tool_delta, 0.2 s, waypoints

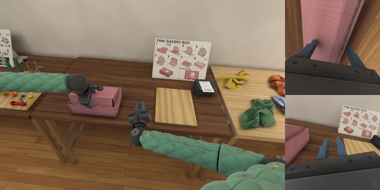R 10 628 598, 3 1 100, 92 -39 -2, 23. L -271 630 635, 3 89 45, -8 45 -89, 88. Base. Camera 1528, 2 68 73, 100 -3 0

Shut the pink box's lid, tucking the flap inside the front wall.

R479555513501499479500 L500511498485501500508 B500500500
